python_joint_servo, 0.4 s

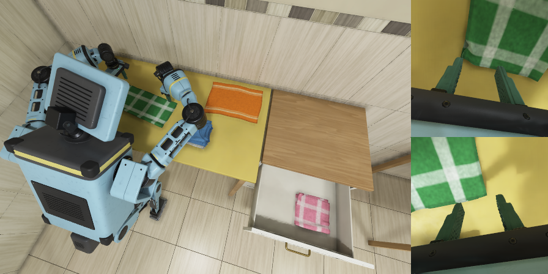R joints 137 30 -98 83 -79 89 -30, 590 -164 900, 1 1 -100, 99 -12 1, 52. L joints 134 28 -95 74 99 -92 -51, 617 181 898, -1 -1 -100, -99 13 1, 52. Torso joints 305. Base. Camera -12 -561 1787, 41 13 -90, 29 -96 -1
right.servo_j([2.387, 0.520, -1.714, 1.448, -1.372, 1.557, -0.532])
right.gripper.move(0.052)
left.servo_j([2.339, 0.490, -1.665, 1.298, 1.736, -1.609, -0.897])
left.gripper.move(0.052)
torso.move(0.305)
base.move(0.000, 0.000, 0.000)

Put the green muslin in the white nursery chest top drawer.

right.servo_j([2.435, 0.584, -1.719, 1.654, -1.345, 1.497, -0.158])
right.gripper.move(0.056)
left.servo_j([2.351, 0.420, -1.662, 1.244, 1.751, -1.622, -1.119])
torso.move(0.302)
